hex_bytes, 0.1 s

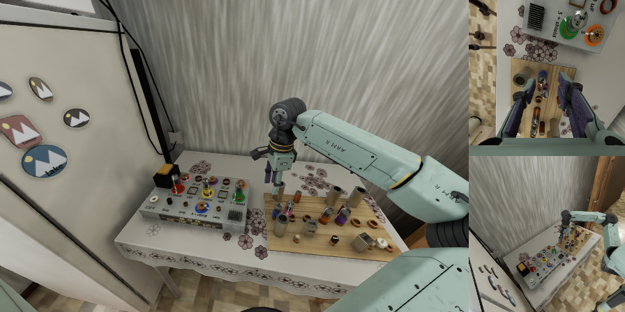R 131 384 377, 0 100 0, -7 0 100, 41. Base. Head 24 35. Camera 566, 0 58 82, 100 0 0

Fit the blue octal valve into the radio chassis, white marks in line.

7A97C784F818806732A84800800800800800
